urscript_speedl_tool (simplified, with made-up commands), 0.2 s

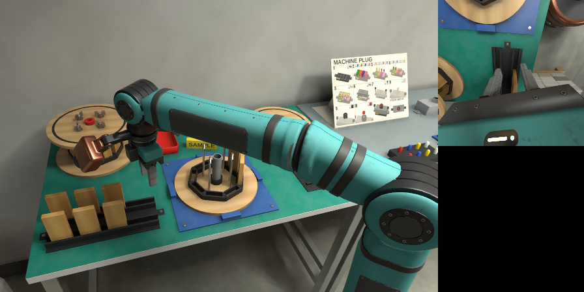R -161 559 603, 1 100 1, 57 0 -82, 40. Camera 728, 3 60 80, 100 -5 0

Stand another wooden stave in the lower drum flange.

speedl(in_tool([-0.209, -0.008, 0.045, 0.00, 0.00, 0.60]), a=5)
rq_move(163)
